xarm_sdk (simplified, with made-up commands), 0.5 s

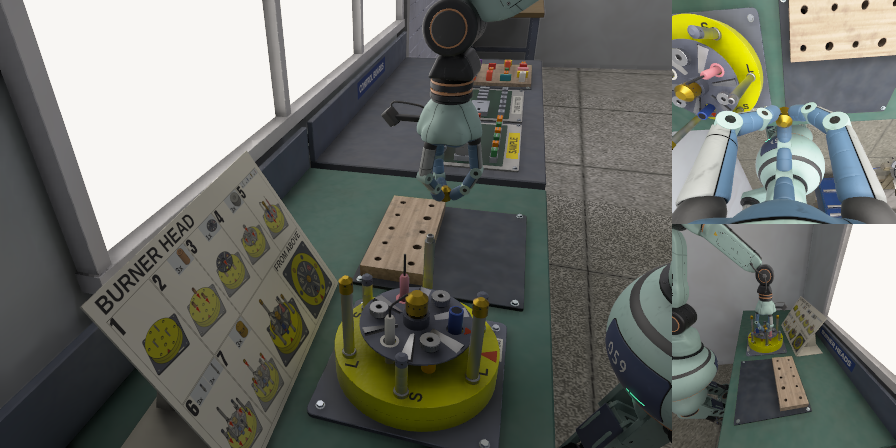R 323 -179 1070, 0 -1 -100, -84 -54 1, 12, tips 0 -13 145, 12 7 145, -12 8 146. Base. Camera 542 529 1448, -5 -86 -51, -99 9 -5
arm.set_servo_cartesian([322.7, -178.7, 1069.6, 179.5, -0.4, -57.3])
arm.set_gripper_position(71)
arm.move_thumb(0.0, -13.4, 144.9)
arm.move_index(12.1, 7.1, 145.2)
arm.move_middle(-12.2, 7.5, 145.7)
base.move(0.0, 0.0, 0.0)

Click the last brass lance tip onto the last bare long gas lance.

arm.set_servo_cartesian([359.6, -115.1, 1056.9, 180.0, -0.3, -57.3])
arm.set_gripper_position(152)
arm.move_thumb(0.0, 14.1, 126.3)
arm.move_index(-20.6, -12.0, 116.4)
arm.move_middle(21.7, -12.5, 115.8)
base.move(0.1, 0.0, 0.0)
